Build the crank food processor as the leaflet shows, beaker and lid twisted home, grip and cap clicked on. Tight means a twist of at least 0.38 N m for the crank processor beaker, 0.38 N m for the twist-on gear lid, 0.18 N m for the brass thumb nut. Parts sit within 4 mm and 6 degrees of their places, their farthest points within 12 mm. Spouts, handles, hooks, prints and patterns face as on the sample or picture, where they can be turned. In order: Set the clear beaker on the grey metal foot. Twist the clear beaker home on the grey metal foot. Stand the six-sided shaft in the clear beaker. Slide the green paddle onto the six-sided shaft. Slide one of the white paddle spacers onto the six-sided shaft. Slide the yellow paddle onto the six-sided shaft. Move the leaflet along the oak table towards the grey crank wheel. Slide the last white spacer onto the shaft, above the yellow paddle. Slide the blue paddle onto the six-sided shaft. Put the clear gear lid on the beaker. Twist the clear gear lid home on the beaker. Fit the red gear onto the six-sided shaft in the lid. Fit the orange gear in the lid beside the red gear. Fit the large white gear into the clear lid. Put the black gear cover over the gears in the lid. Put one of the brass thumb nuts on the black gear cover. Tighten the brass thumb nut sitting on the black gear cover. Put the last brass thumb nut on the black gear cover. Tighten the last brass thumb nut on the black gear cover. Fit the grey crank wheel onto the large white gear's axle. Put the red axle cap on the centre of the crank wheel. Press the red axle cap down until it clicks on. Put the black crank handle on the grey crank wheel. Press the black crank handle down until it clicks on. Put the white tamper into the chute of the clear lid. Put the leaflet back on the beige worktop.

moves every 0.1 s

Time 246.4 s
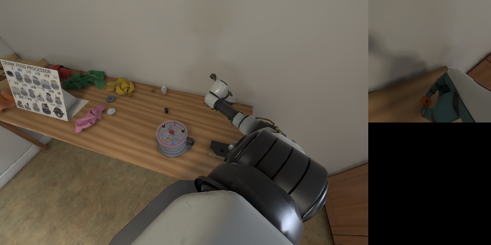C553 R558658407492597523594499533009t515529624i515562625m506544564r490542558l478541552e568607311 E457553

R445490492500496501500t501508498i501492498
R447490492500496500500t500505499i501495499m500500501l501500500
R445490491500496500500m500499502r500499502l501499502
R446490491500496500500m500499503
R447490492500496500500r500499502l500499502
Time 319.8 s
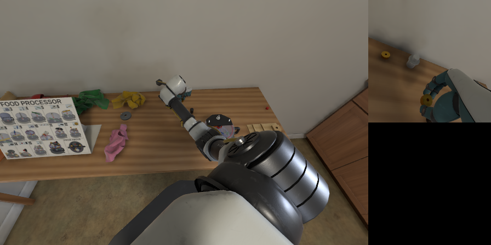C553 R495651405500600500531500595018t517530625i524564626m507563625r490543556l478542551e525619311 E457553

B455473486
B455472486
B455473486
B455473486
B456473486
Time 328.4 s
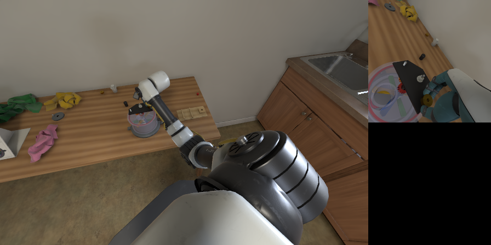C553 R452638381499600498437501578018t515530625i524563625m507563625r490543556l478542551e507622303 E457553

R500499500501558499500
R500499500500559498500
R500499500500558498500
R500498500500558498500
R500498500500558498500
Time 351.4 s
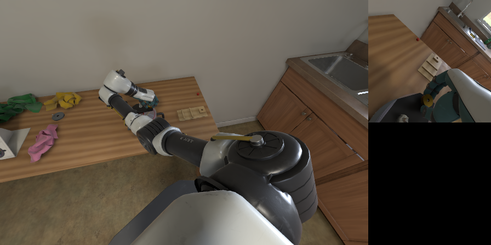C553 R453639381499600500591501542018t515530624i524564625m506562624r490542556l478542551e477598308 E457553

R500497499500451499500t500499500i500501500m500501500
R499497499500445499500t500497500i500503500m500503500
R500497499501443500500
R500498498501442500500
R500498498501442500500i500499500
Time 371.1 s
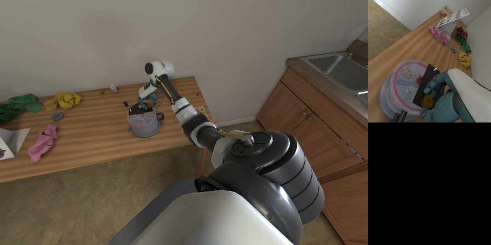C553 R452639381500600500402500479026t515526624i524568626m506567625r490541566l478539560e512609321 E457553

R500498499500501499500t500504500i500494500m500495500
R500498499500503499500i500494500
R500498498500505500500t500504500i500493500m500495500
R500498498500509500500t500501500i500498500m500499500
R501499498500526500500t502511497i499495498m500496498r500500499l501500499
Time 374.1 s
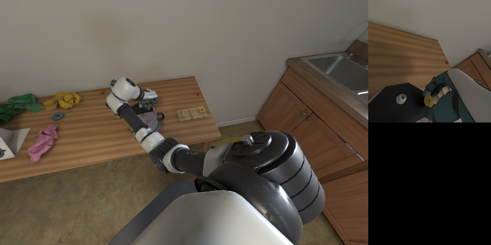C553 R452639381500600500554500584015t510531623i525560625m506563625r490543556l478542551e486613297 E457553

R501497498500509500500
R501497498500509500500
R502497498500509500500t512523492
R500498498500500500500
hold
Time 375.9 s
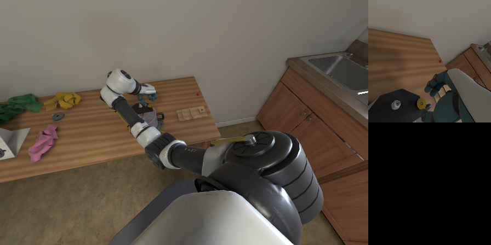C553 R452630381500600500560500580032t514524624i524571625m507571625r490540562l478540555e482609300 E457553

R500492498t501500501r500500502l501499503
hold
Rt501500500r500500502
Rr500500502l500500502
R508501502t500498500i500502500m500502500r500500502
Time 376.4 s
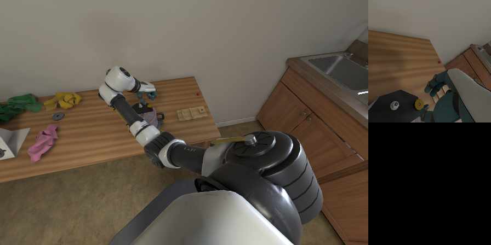C553 R452628381500600500560500580032t515524624i524570625m506570625r490540565l479539559e482609300 E457553

R523505508500499500500t500497500
R538509514500498500500m500502500r500500501
R548512517500497500500
R552514519500497500500
R553514519500497499500
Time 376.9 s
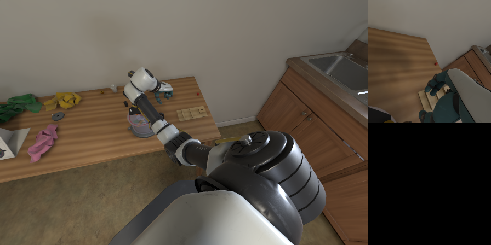C553 R473635390500600500557500582037t515521624i524572625m506572625r490540566l479539560e497616305 E457553

R552513519500497499500
R552513519500497500500
R548512518
R541510515501498500500
R528506510
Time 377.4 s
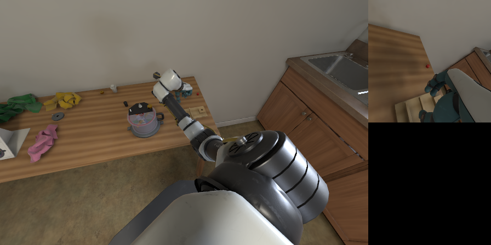C553 R497642399500600500553500585037t515521624i524572625m506573625r490540566l479539560e520619311 E457553

R513502503
hold
hold
hold
hold
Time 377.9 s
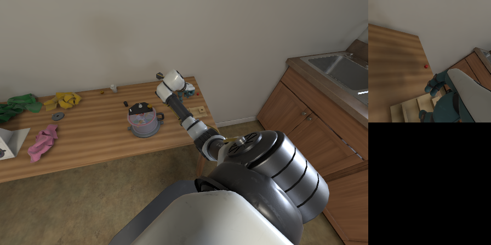C553 R499642400500600500553500585037t515521624i524572625m506573625r490540566l479539560e524619311 E457553

B503501502
B508502506
B513504511
B519506515
B524509519
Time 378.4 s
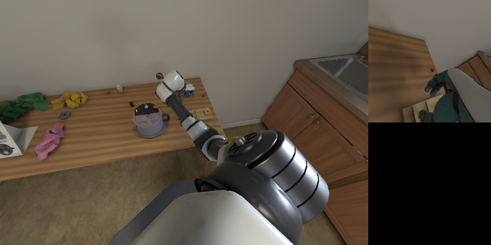C553 R498642400500600500553500585037t515521624i524572625m506573625r490540566l479539560e524619311 E457553

B529510523
B533511527
B537513530
B541514532
B544515535
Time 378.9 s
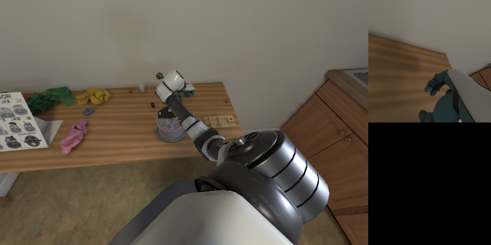C553 R499642400500600500553500585037t515521624i524572625m506573625r490540566l479539560e526619310 E457553

B546516537
B547517538
B548517539
B549518540
B548517539
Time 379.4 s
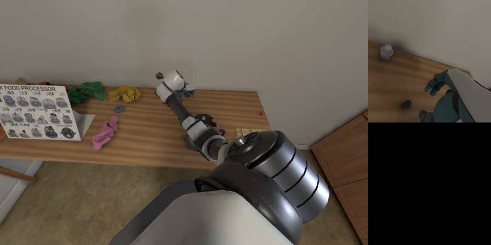C553 R499642400500600500553500585037t515521624i524572625m506573625r490540566l479539560e527619309 E457553

B548517539
B547517538
B545516536
B542515534
B539514531
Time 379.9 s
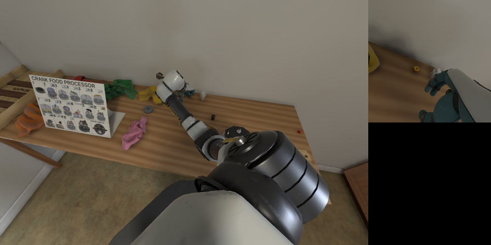C553 R499643399500600500553500585037t515521624i524572625m506573625r490540566l479539560e527619309 E457553

B536512528
B531511525
B527509522
B522507518
B517506514
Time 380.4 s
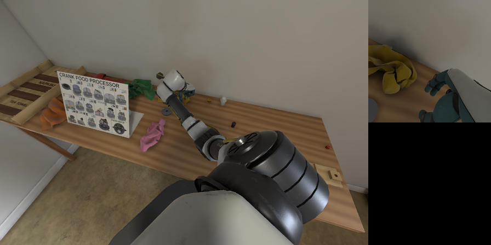C553 R500642399500600500553500585037t515521624i524572625m506573625r490540566l479539560e526619310 E457553

B512504509
B506502505
hold
hold
hold
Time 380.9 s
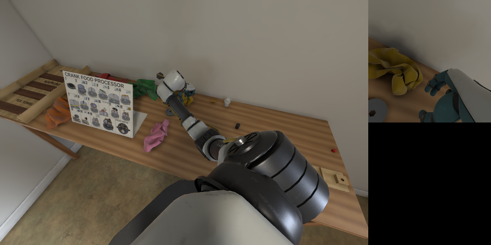C553 R499642400500600500553500585037t515521624i524572625m506573625r490540566l479539560e524619311 E457553

hold
hold
hold
hold
hold
hold
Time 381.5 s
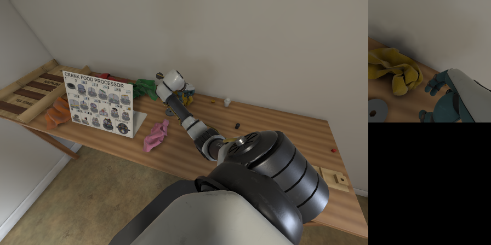C553 R499642400500600500553500585037t515521624i524572625m506573625r490540566l479539560e523619311 E457553

R513502504
R526507509500499500500
R537511514500498500500
R542513516500497500500
R544513517
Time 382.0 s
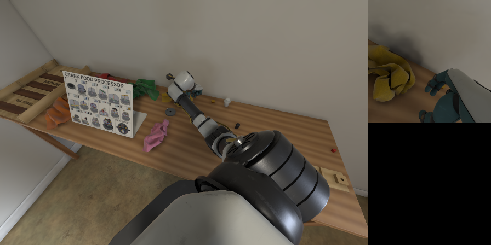C553 R512647406500600500551500586037t515521624i524572625m506573625r490540566l479539560e536617314 E457553

R544513517500498500500
R543512517501498500500
R543513517501497500500
R544513517
R543513517500498500500
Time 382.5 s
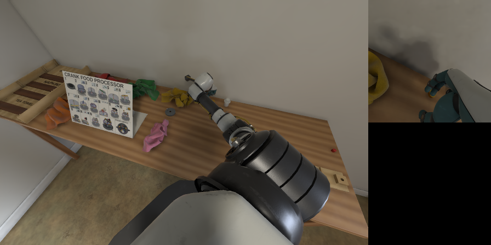C553 R535655415500600500547500588037t515521624i524572625m506573625r490540566l479539560e551611317 E457553

R537511515500498500500
R528508511
R516503505501499500500
hold
hold
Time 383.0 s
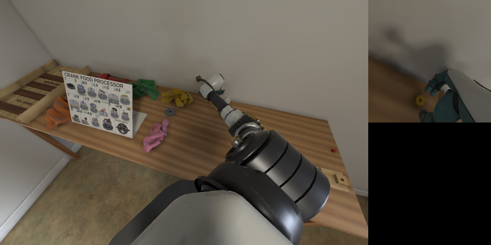C553 R547659420500600500545500589037t515521624i524572625m506573625r490540566l479539560e555607319 E457553

hold
hold
hold
R501509504
R503520508500501500500
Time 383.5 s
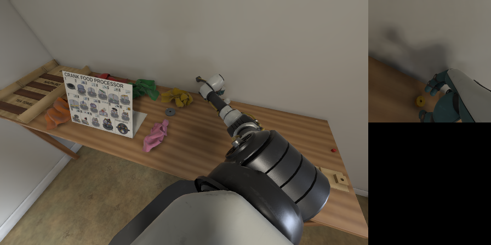C553 R547662422500600500545500589037t515521624i524572625m506573625r490540566l479539560e554608319 E457553

R502525506
R500521501
R500512498
hold
R500498498
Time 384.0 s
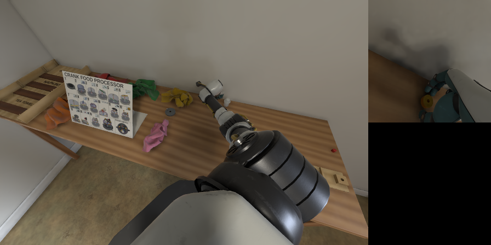C553 R548670423500600500546500589037t515521624i524572625m506573625r490540566l479539560e547609321 E457553

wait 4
R500497499
hold
hold
R499497498
hold
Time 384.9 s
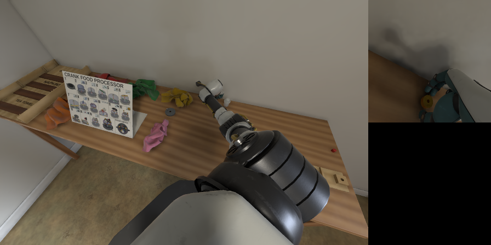C553 R548670423500600500546500589037t515521624i524572625m506573625r490540566l479539560e547609321 E457553

hold
Rt500505500i500495500m500495500
hold
Rt500505500i500495500m500495500
Rt500504500i500495500m500495500
Rt500504500i500495500m500495500
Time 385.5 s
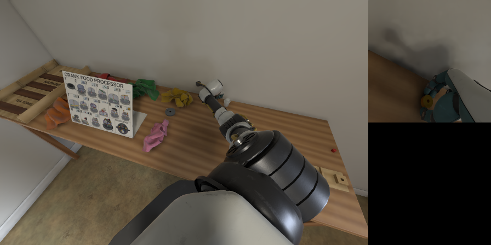C553 R548670423500600500546500589025t515527624i524566625m506566625r490540566l479539560e547609321 E457553

Rt500504500i500495500m500495500
Rt500502500i500495500m500494500
Rt500503499i500499499m500499499
Rt501508498i499498499m500498498r500500498l500500498
Rt501512497i499497499m500497498r500500497l501500497
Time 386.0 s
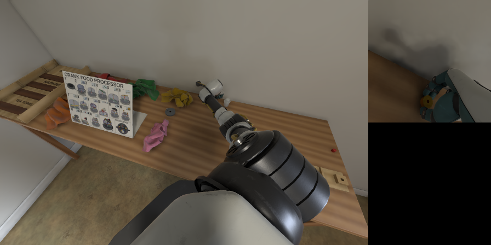C553 R548670423500600500546500589020t515528624i524563625m506563625r490540566l479539559e547609321 E457553

Rt501510497r500500497
Ri499494498m500495498r500500497l501501497
Rr500500497
Rt500509498r500500497l500500498
Rr500500497l500500498
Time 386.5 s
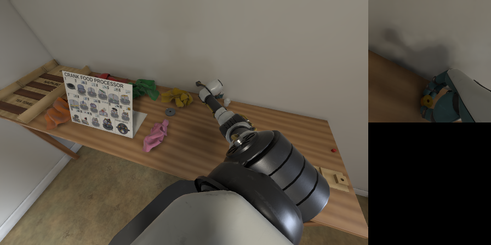C553 R548670423500600500546500589019t515529624i524563625m507563625r490540561l479540555e547609321 E457553

R500496498
R498486495500498500500t501510498r500501497l500501498
R495475490500496500500
R490474481500491500500
R486479472500486500500r500501499l500501499
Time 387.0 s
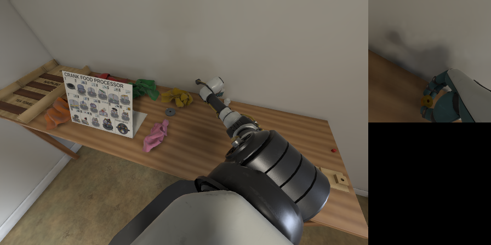C553 R546663419500600500540500592019t515529624i524562625m507563625r490541557l479541552e556609317 E457553

R483484466500482500500
R481486465500481500500
R480487465499482500500r499501499l500501499
R480487466499483500500
R482488470499484500500
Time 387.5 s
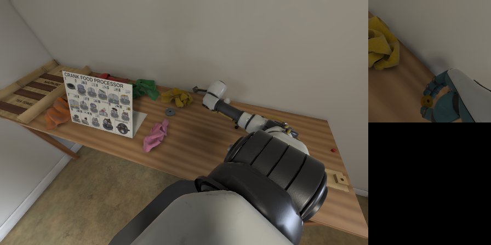C553 R537656402501600500510500599019t515529624i524562625m507563625r490542556l478542551e578601309 E457553

R486491476500487501500
R491495486500492501500
hold
hold
hold
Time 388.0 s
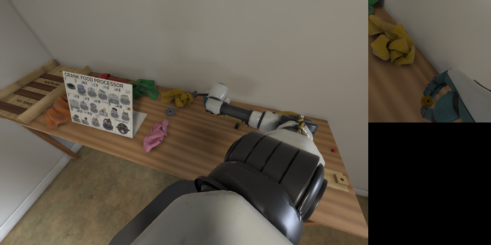C553 R533654396500600500498500600019t515529624i524563625m507563625r490542556l478542551e584593309 E457553

hold
hold
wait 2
B498500498
B492499492
R500498499 B482497484
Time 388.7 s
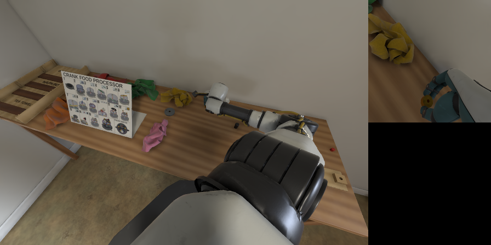C553 R534654396500600500498500600019t515529624i524563625m507563625r490542556l478542551e586593308 E457553

B472495475
B464495466
B457494459
B451493454
B445493449
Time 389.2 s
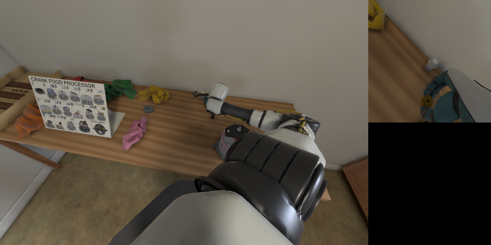C553 R534654396500600500498500600019t515529624i524563625m507563625r490542556l478542551e585592308 E457553

B442493446
B440493444
B439493443
B441493444
B443493446
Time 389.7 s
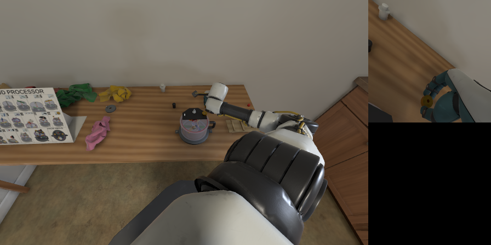C553 R533654396500600500498500600019t515529624i524563625m507563625r490542556l478542551e584593309 E457553

B447493450
B452494455
B460495462
B468495470
B476496477
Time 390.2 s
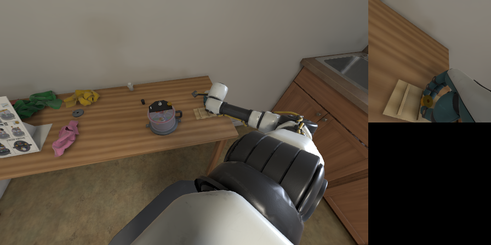C553 R532654397500600500498500600019t515529624i524562625m507563625r490542556l478542551e583594310 E457553

B485498486
B494499494
hold
hold
hold
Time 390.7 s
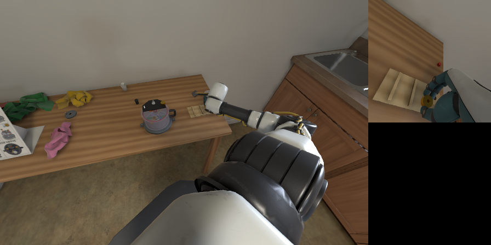C553 R533654396500600500498500600019t515529624i524563625m507563625r490542556l478542551e584594309 E457553

hold
hold
R491494497500494500500
R481490496500488500500
R473487495500484500500
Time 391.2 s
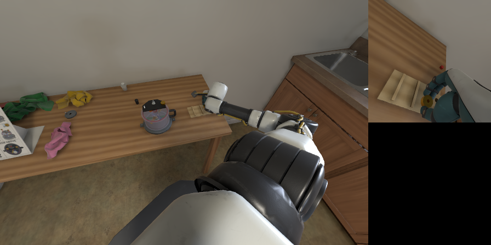C553 R530653396500600500490500600019t515529624i524562625m507563625r490542556l478542551e584593309 E457553

R469486495500482500500
R468485494500481500500
R469485494500480500500
R470486494500480501500
R469486494500481501500t502511497i500496499m499496499r500501500
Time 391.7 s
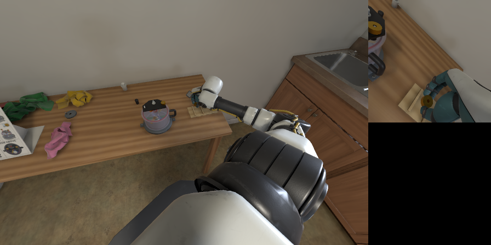C553 R515646393500600500457500590019t515529624i524563625m507563625r490542556l478542551e581595311 E457553

R469486494500481500500
R469485494500481500500
R469485494500481500500
R469485494499481500500
R469485494499480500500
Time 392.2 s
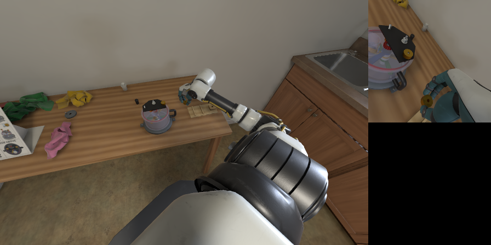C553 R499639390500600499430500571018t516530624i524563625m506563625r490543556l478542551e570603314 E457553

R469484494500480500500
R470485494500481500500
R470485494500481500500
R469486494500481500500
R469487494500481500500t500509498i499494499
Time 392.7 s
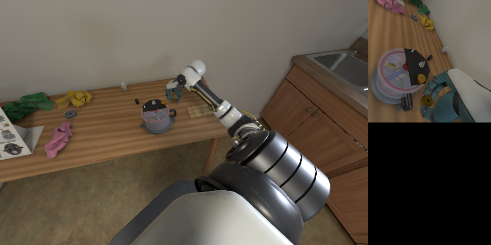C553 R484633387500600499410501543018t516530624i524563625m506563625r490543556l478542551e553608319 E457553

R469490494500481500500
R471492494500481500500
R470493493500480500500
R470494493500480500500
R469496493500481500500
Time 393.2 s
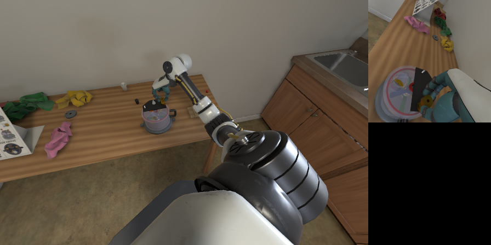C553 R468629384501600499400501509018t515529624i524563626m506563625r490543556l478542551e531610323 E457553

R470497493500481500500
R471497493500481500500
R471497493500481500500
R470498493500481500500
R470500493500481500500
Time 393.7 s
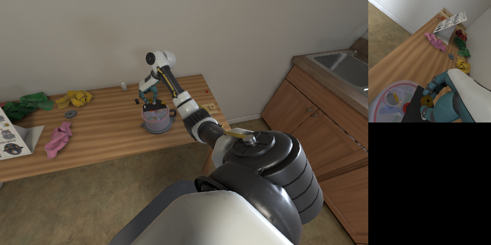C553 R453629381501600499403501475018t515529624i524563626m506563625r490543556l478542551e511604325 E457553

R476503494500485500500
R483505495500489500500
R492504497501494500500
hold
hold
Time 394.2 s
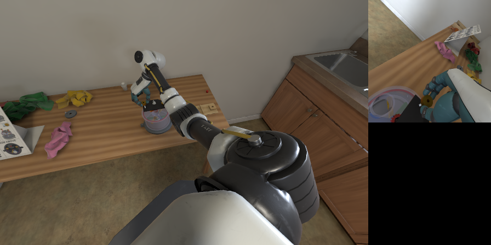C553 R446632380501600499409501459018t515529624i524563626m506563625r490543556l478542551e502600325 E457553

hold
hold
R499499499
R499500500499500501500
R499501500
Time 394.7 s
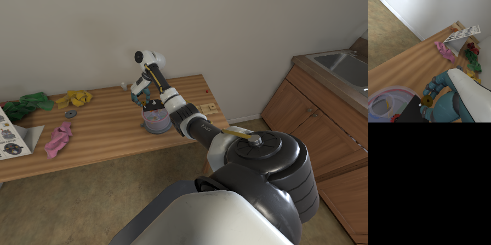C553 R446632380501600498409500459018t515529624i524563626m506563625r490543556l478542551e501599325 E457553

R500503501499501501500
R499503500
R500503499
R500503498
R500504498
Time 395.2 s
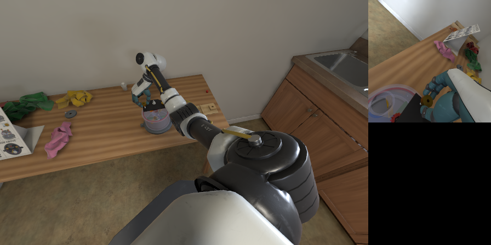C553 R445635381500600498409499460018t515529624i524563626m506563625r490543556l478542551e501599325 E457553

R500503498
R500503498
R500503498
R500503498t500510497i498494498m501497499
R500502498
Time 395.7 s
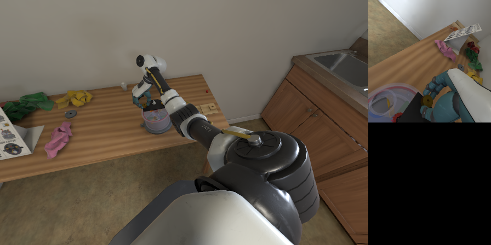C553 R445637381500600498409499460018t515529624i524563626m506563625r490543556l478542551e501600325 E457553

hold
hold
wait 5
R501498498500519499500t501513496i499492497m499495498
R500498498500538498500t501514496m499494498
R501498498500548499500
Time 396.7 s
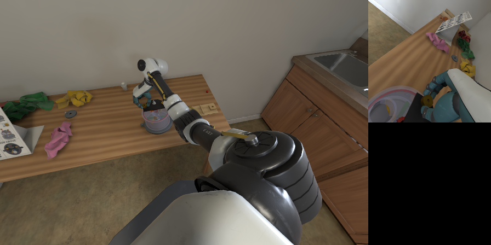C553 R446638381501600497401500484018t514530624i524563625m506563625r490543556l478542551e505606321 E457553

R500498498500552499500m500494498
R500498498500555499500
R500498498500555498500
R500498498500556498500
R500498498501556498500
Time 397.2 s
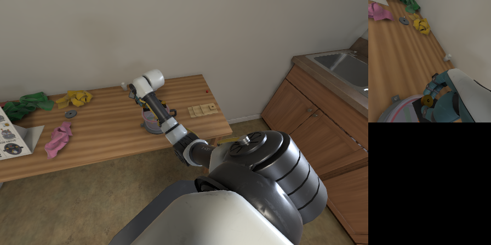C553 R445638381500600497429502571018t514530624i524563625m506563626r490543556l478542551e503619304 E457553

R500498498501556497500
R501498498500555497500t503513497
R501498498500555497500
R501498498500555497500
R500498498500555498500
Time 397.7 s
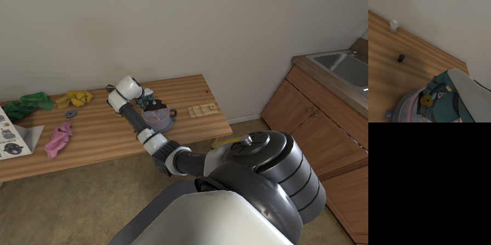C553 R446638381500600497520503598018t515530624i524563625m506563626r490543556l478542551e486614296 E457553

R500498499500555498500
R500498498500552498500
R501498498500545498500
R501498498500539499500
R501498498500525500500
